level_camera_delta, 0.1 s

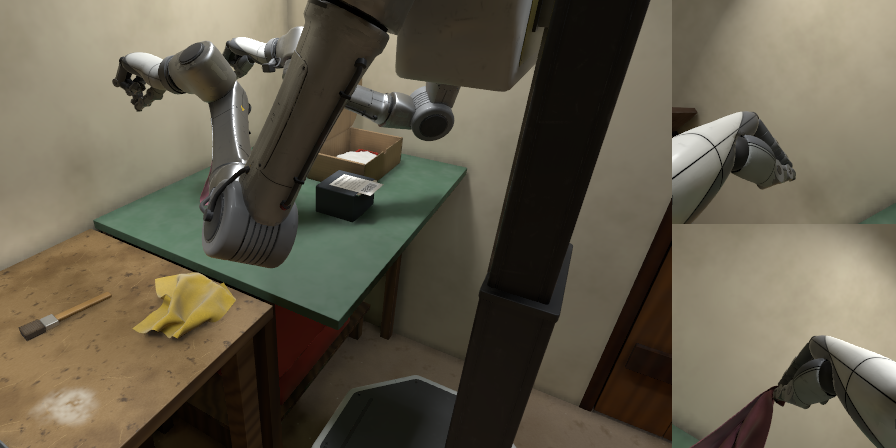R -263 251 1143, -56 77 32, -67 -64 37, 0, tips 18 48 135, 17 63 135, 7 49 67, -11 47 60. L -395 248 908, -56 77 31, 67 64 -38, 0, tips 17 -42 136, 18 -54 135, 7 -47 79, -11 -44 70. Base. Camera 1350, 1 50 87, 100 -3 0

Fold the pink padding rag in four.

R500500500t501514495i502489496m500500500r500499500 L500500500500500500501t501495499i500499500m500500500r500500500 B500500500
